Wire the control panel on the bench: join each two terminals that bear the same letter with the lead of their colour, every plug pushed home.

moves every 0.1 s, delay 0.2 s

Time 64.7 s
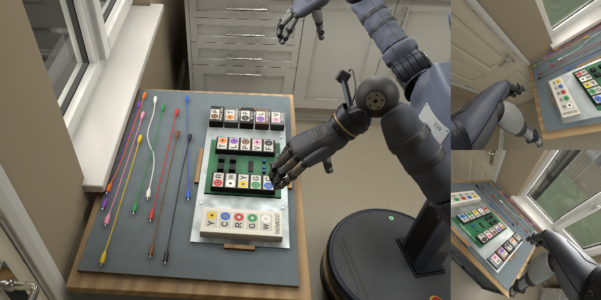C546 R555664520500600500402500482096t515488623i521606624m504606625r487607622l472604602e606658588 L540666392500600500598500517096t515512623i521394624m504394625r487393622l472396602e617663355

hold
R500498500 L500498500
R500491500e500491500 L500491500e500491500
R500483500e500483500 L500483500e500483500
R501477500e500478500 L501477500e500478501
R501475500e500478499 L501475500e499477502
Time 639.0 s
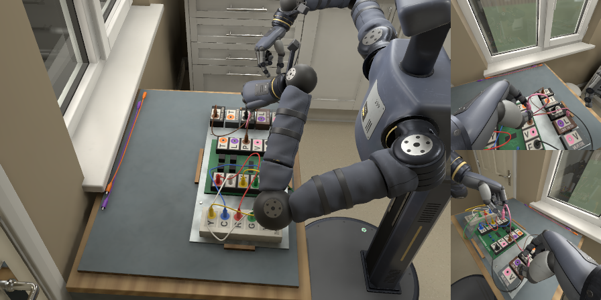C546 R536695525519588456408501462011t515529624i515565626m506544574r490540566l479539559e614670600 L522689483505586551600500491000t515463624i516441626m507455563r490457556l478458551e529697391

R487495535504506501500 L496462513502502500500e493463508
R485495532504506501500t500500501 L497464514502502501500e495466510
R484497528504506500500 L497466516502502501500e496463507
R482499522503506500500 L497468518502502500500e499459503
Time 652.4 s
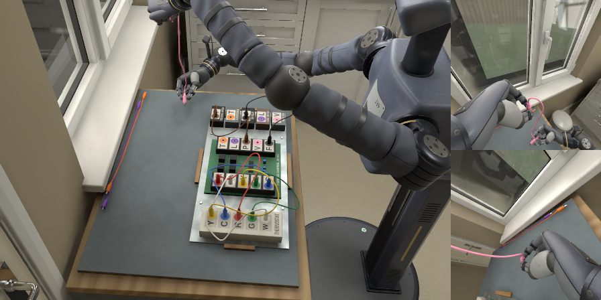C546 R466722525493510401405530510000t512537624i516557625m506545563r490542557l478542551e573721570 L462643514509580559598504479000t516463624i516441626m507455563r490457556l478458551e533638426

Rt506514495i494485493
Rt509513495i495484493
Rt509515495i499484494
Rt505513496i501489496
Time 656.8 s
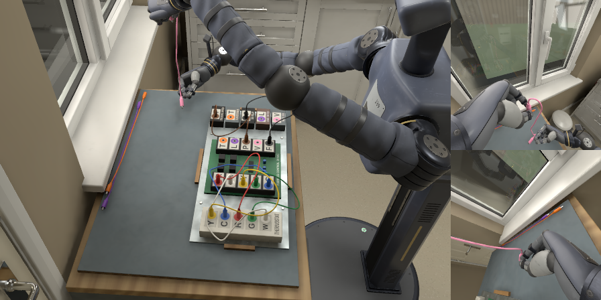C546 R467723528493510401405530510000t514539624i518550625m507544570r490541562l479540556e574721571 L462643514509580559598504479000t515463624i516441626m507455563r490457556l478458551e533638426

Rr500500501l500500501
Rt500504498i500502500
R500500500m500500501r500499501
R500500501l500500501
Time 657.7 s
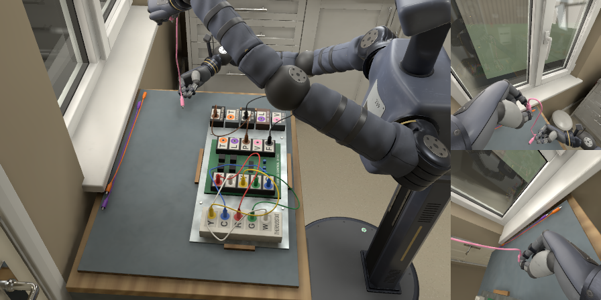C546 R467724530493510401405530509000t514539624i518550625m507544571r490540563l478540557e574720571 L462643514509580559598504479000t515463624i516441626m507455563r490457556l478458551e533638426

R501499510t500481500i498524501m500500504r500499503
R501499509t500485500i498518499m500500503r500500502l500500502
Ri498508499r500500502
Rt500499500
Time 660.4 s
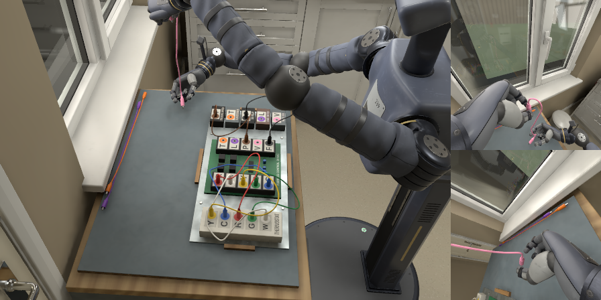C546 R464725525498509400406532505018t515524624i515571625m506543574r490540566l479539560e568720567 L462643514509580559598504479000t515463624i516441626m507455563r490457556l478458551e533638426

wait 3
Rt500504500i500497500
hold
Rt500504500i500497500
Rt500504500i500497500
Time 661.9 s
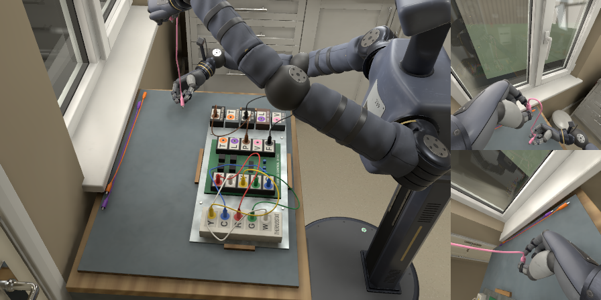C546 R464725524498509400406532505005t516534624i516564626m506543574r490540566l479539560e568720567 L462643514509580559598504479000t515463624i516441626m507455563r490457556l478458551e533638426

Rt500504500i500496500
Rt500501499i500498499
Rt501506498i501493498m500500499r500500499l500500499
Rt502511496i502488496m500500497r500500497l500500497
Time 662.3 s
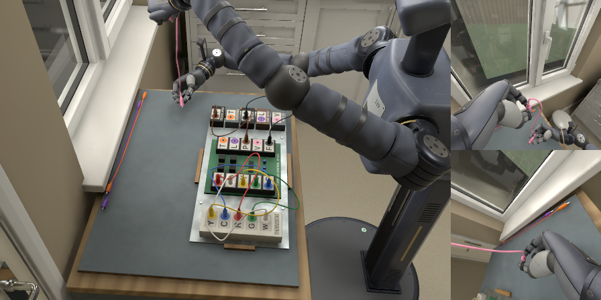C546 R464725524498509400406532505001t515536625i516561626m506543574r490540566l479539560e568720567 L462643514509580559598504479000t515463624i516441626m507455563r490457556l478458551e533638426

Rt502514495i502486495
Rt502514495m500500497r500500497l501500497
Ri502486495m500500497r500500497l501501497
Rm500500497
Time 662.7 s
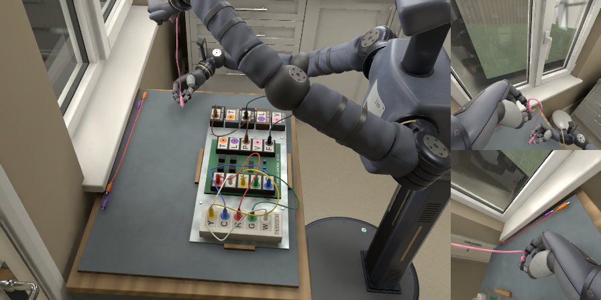C546 R464725524498509400406532505000t515537624i516559625m506544572r491540564l479539557e568720567 L462643514509580559598504479000t515463624i516441626m507455563r490457556l478458551e533638426

Rm500500497r499500497l500500498
Rm500500497r499500497l500500498
hold
Rm500500497r500501498l500501498
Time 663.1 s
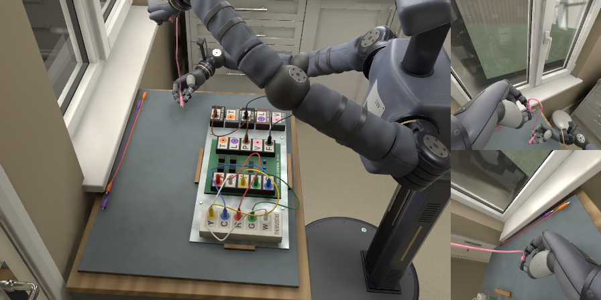C546 R464725524498509400406532505000t515537624i516559625m506544568r490540560l479540554e568720567 L462643514509580559598504479000t515463624i516441626m507455563r490457556l478458551e533638426

hold
R500499500t502517494i503483494m500500497l500501499 L500500499
R500497500t502520492i503480492m500501498r500501499l500501499 L500500497
R500495501501499501500 L500500493
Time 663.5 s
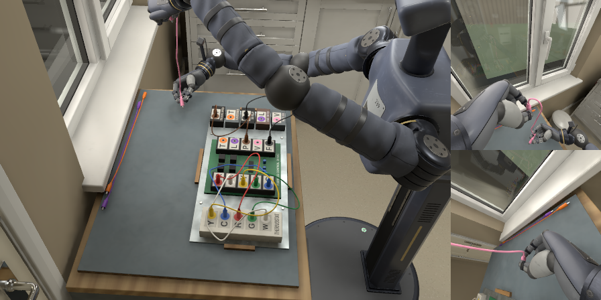C546 R464725524498509400406532505000t515537624i516559625m506544565r490541557l479540552e568720567 L462643514509580559598504479000t515463624i516441626m507455563r490457556l478458551e533638426

R501491502503498502500i504480492r500501499 L501500489499499500500
R501488502504497502500r500501499 L501501484
R500485503505497502500 L501501481499498500500
R500483503506496503500 L500502478498498499500
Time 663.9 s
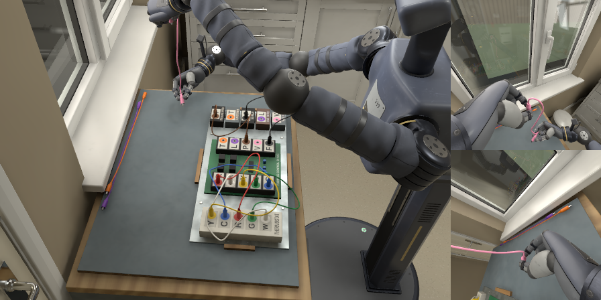C546 R464722525500511401405531504000t515538624i517559626m506545563r490542556l478541551e568719567 L462644511509580559598504480000t515463624i516441626m507455563r490457556l478458551e532638422

R501481503506495504500 L501502477498499499500
R502480504507495504500t507519493i500480491r499501500 L502504477499499499500
R504478505508494505500t508515495i499483493 L502508477499498500500
R505477504509493505500t508509498i498489496l500501500 L503511477498498500500e500500472
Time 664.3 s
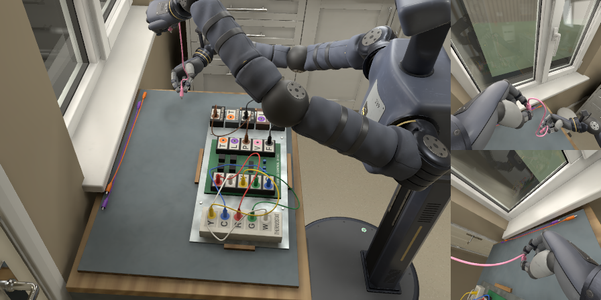C546 R465715526505520402403526500000t511539623i520558626m506545563r490542556l478541551e565714569 L463645501508582557598503482000t515463624i516441626m507455563r490457556l478458551e531638412

R506475504511493506500t508508498i499491497 L503513477498498499500
R508474505512492507500i500492497 L503514476498498499500
R508474505512492507500t502511496i501492497e495478509 L504517476
R508474505511492507500t499511496 L504517476498499499500
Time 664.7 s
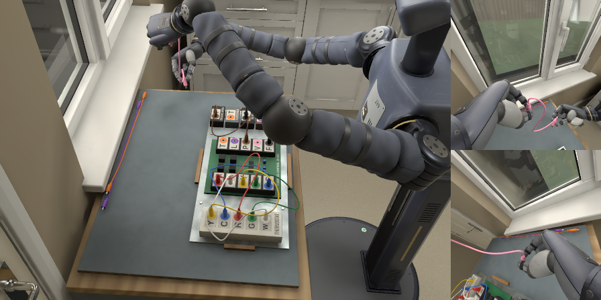C546 R467705528512535407402518494000t518536625i516558626m506545563r489543556l478542551e563707572 L464650491506583556599502485000t515463624i516441626m507455563r490457556l478458551e530638400

R508474505511492507500 L503516476498498499500
R508474504512492506500 L504516477498498500500
R508474504512492506500t499509497i502489497 L504516477498498500500
R509474504512491507500 L503516477e505504478
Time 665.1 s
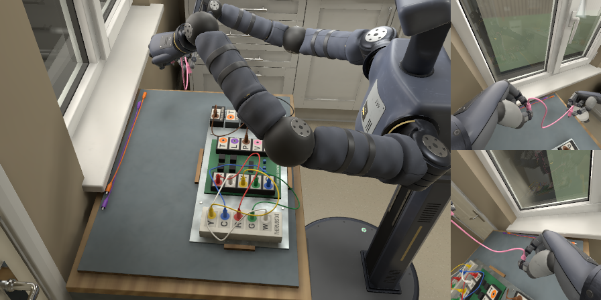C546 R471695531519552417402510484000t518538624i516560625m506545563r489543556l478542551e560699575 L465657481505584554599501488000t515463624i516441626m507455563r490457556l478458551e531641389

R509475504512491507500 L503516477499499499500
R508475504511492506500 L504515477498498499500
R507478503510493506500 L503514480
R506482502508494505500 L503512483499499500500
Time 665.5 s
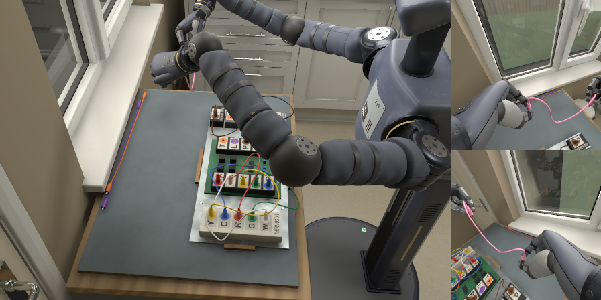C546 R475684533522568431404504473000t517537624i516559626m506545563r489543556l478542551e558690576 L467664470505585552600500490000t515463624i516441626m507455563r490457556l478458551e533644379

R504487502506496503500 L502509488499499500500
R503491502504497502500t499508497i501490496 L501505493
L500502497
hold
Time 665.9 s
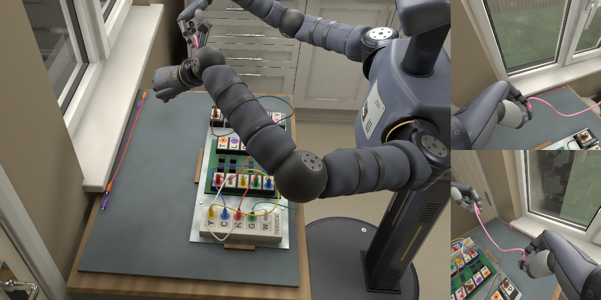C546 R477677535523577441406501466000t517537624i516559626m506545563r489543556l478542551e556684575 L468669464504586551600500492000t515463624i516441626m507455563r490457556l478458551e535646372

hold
hold
R505500499 L505500500
R511499498501500501500 L511501501
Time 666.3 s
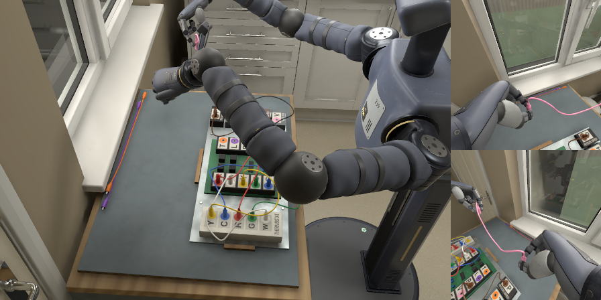C546 R477677535523578441406501465000t516536624i516558625m506545563r489543556l478542551e555683575 L467669463504586551600500492000t515463624i516441626m507455563r490457556l478458551e535647371

R519498496502499501500 L518502502
R525498495502498501500 L525502502
R532499494502498501500 L531503502e508494489
R537498493502498501500t500512497i502489497 L535504503e509493488
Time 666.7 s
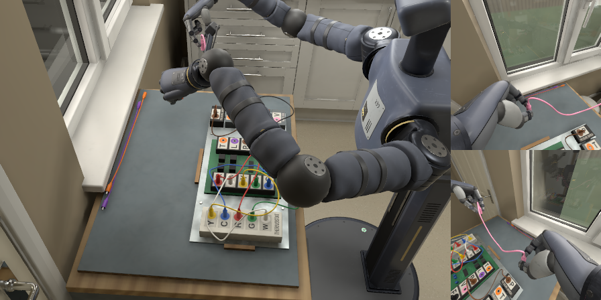C546 R483677534523579443407501464000t516536624i516558625m506545563r489543556l478542551e558684578 L473670464504586551600500492000t515463624i516441626m507455563r490457556l478458551e536646369

R539498493503498502500t500514496i502487496 L538504504e509494489
R540498493503498502500t501516494i503485494 L539505503
R539498493502498501500t502518493i503482493e528499517 L538504503
R539498492502498501500t502519492i503480492 L537504503
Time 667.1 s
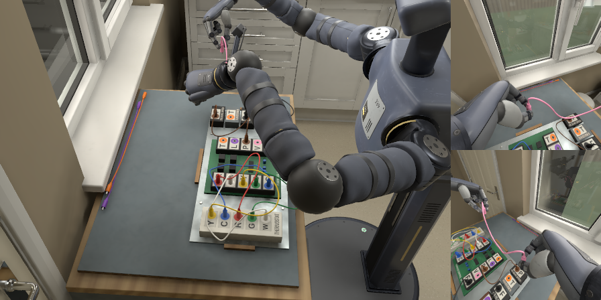C546 R499676531522582447408500461000t515537624i516559625m506545563r489543556l478542551e568687585 L489672465503586551600501492000t515463624i516441626m507455563r490457556l478458551e540644364

R539498493503497501500t502520492 L537504503
R538499493503497501500t502518493i504482493 L537505504
R535502492502498501500t502520492i504479491 L534508505
R532507492502498501500 L530512505e501496503
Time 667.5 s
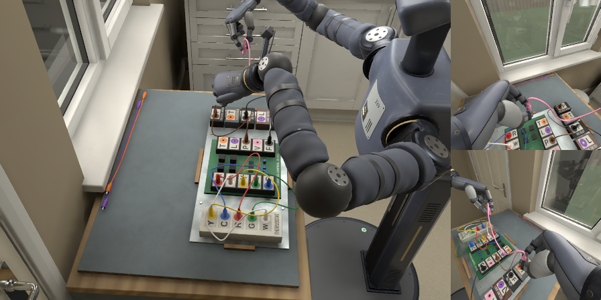C546 R516676528521585451409499459000t515538624i516559625m506545563r489543556l478542551e580686592 L505674467503586551600501493000t515463624i516441626m507455563r490457556l478458551e543643361

R526513492t502516494i501482493 L524517506e499497504
R521519491t502510497i500489496 L518522507
R516526491t502508497i500491497 L513527509
R512530491 L509531509
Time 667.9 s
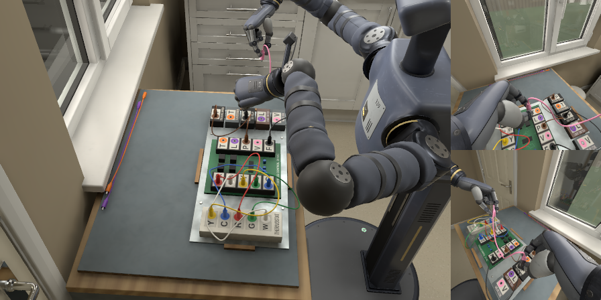C546 R529680525521586454410499457000t514538624i517559625m506545563r489543556l478542551e593684597 L517680469503586551600501492000t515463624i516441626m507455563r490457556l478458551e543641361

R511531490 L507532510
R511531490 L507532510e488511514
R510531491 L507531509
R509529491 L506529508
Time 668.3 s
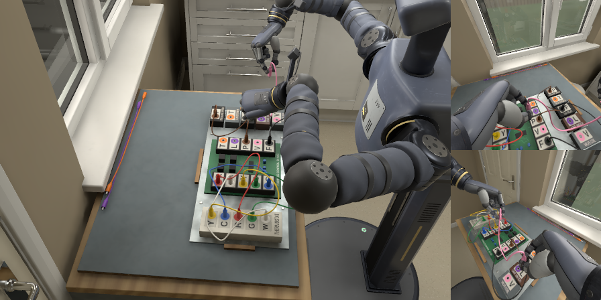C546 R535693520522586454410499457000t514537624i516559625m506545563r489543556l478542551e605681599 L521693473504586551600500492000t515463624i516441626m507455563r490457556l478458551e538646365

R508527491 L505527508
R507525492501500501500 L504525508
R506524493 L503524507
R506523494500500500500 L503523507e493512513
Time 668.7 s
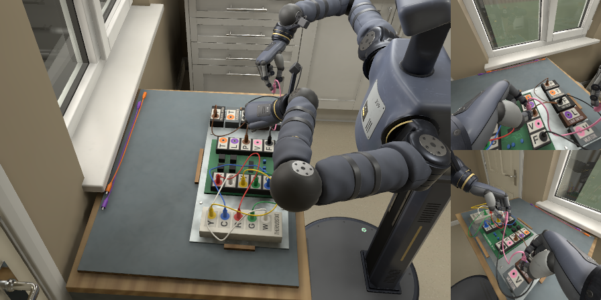C546 R539706516522586454410499457000t515537624i516559625m506545563r489543556l478542551e611676600 L524706477504586551600500492000t515463624i516441626m507455563r490457556l478458551e533652371

R505523494 L503523507
R505522494 L503522506
R504519494 L502520505
R504516495 L501516505
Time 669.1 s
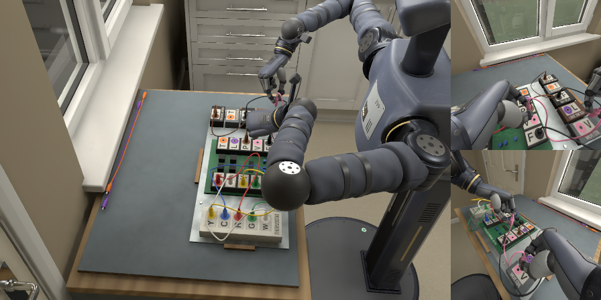C546 R541716514521586454410499456000t515537624i516559625m506545563r489543556l478542551e612675600 L525716480504586551600500492000t515463624i516441626m507455563r490457556l478458551e530659376

R503511496 L501511503500499500500
R502507497 L501507502
R501503499 L501504501
R500501500
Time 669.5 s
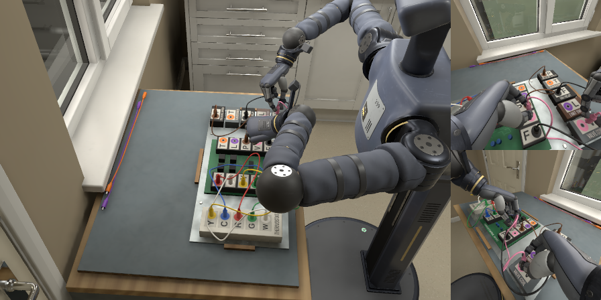C546 R542722512521586454410499456000t515537624i516559625m506545563r489543556l478542551e612677600 L525722482504586551600500493000t515463624i516441626m507455563r490457556l478458551e528665379

hold
hold
hold
R500501500 L501502500500500504500
R500503499500500501500 L502505500500500507500e498504508
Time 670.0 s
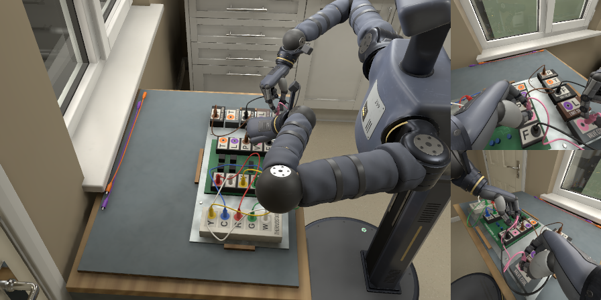C546 R543723512521586454410499457000t515537624i516559625m506545563r489543556l478542551e612678600 L525723482504586551600500493000t515463624i516441626m507455563r490457556l478458551e528666380

R500505499 L503507501500500510500e496505509
R500506500 L503507501501500511500
R500506500 L503507501501500509500
R500505500500500501500 L501506500500500505500
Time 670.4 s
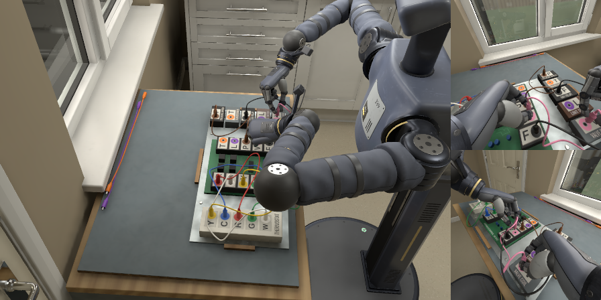C546 R542724511520587454410498456000t515537624i516559625m506545563r489543556l478542551e612678600 L526725482495586551599510493000t515463624i516441626m507455563r490457556l478458551e527667382

R501505500 L500506500500500502500
R501505500 L500505500
R500504500 L500504500
R500503500 L500503500
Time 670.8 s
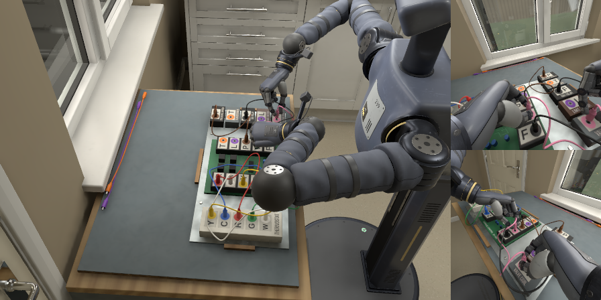C546 R542726511520587454410497457000t515537624i516559625m506545563r489543556l478542551e612678600 L526727483488585552598518493000t515463624i516441626m507455563r490457556l478458551e526671385

R500503500t501511497i502488496
Rt501513496i502486495 Lt500488496i502513496
Rt502515495i503484494 L500502500t500486495i502515495
Rt501517494i503482493 Lt501484494i503517494
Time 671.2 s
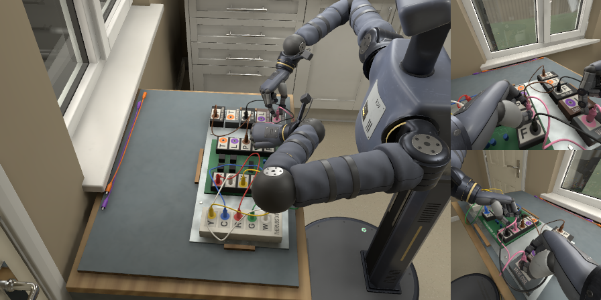C546 R542727511519587454410497457000t515537624i516559625m506545563r489543556l478542551e612679600 L526728483488585552598519493000t515462624i516441626m507455563r490457556l478458551e526672385

Rt502520492i504479491 Lt501481492i503520492
R500504500 L500504499t501479491i504522491
R500506500 L500506499
R500506501 L501507499
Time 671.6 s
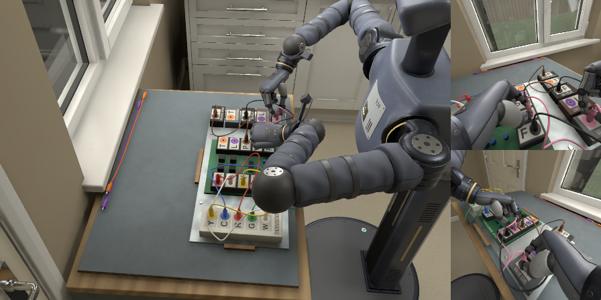C546 R542727511519587454410497457000t516538624i517558625m506545563r489543556l478542551e612679600 L526728483488585552598519493000t515462624i515441626m507455563r490457556l478458551e526672385

R500507501 L501507499
L500507500
hold
hold
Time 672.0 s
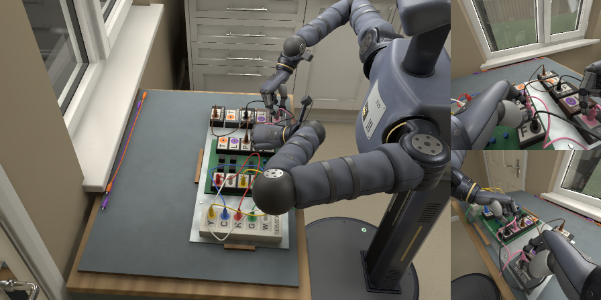C546 R543729512519587454410497457000t517538623i521558626m506545563r489543556l478542551e612679600 L527729482487584552598519493000t515461623i516440626m507455563r490457556l478458551e526673384

R500504501i499480491 L500503500t501486494i503518494
R499502501t500512496i498485494m500499502r500500502l501499502 L500502500t500495498i501506498
R499501500t499501499i496496498m500500506r501498506 L500501501t500501500i500499500
Rt499493501i496504500m500499510r500498505l501497507 Lt500502500i499498500
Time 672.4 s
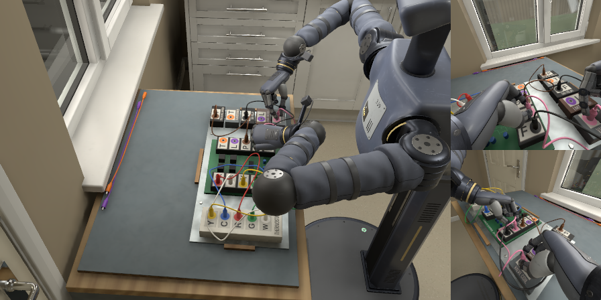C546 R543729512519587454410497457000t517538623i521558626m506545563r489543556l478542551e612679600 L527730482487584552598519493000t516461623i516440626m507455563r490457556l478458551e526674384

Rt499492501i498506500m500499508r500498507l500499504 L499500500t500503500i500497500
R499501501t499493501i498506500m500499504l500499502 L499500499t500504500i500497499
R498498504i498503500m500500502l500500502 L500498495t499506501i499497499m500501505r500502504l500502504e501495495
R496496508t500499500i499500500 L502497491i499499499m500501504r500501504l500501503e502494492
